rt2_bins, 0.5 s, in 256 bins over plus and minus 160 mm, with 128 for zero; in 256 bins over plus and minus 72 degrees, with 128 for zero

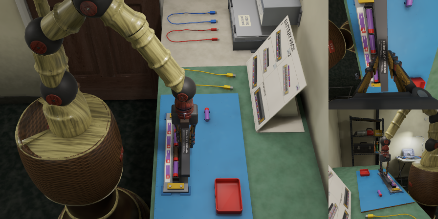R 465 -9 83, 0 1 -100, 100 6 0, 29. Camera 557 -970 1320, -11 67 -74, 99 10 -6

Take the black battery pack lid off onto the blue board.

0 167 126 104 128 128 128 255
